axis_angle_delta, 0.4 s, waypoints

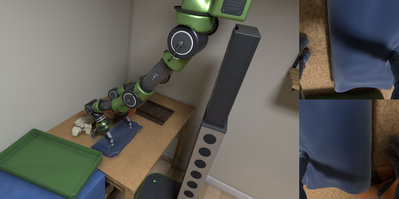R 454 -50 21, -2 0 -100, 99 -14 -2, 125, tips 0 -72 145, 12 70 147, -12 70 147. L 480 150 20, -3 0 -100, -99 13 3, 124, tips 0 72 146, 12 -70 147, -12 -70 146. Base. Camera -36 956 939, 25 -81 -52, -92 -37 13

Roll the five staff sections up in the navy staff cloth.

right position: 0.1 0.0 -0.1; rotation: -0.05 -0.93 -0.35 0.4; gripper: 11.0; thumb: 0.0 0.6 0.2; index: 0.0 0.0 0.0; middle: 0.0 0.0 0.0
left position: 0.1 0.0 -0.1; rotation: -0.28 -0.92 -0.29 0.2; gripper: 12.2; thumb: 0.0 -0.2 0.1; index: 0.0 0.0 0.0; middle: 0.0 0.0 0.0
base: 0.0 0.0 0.0
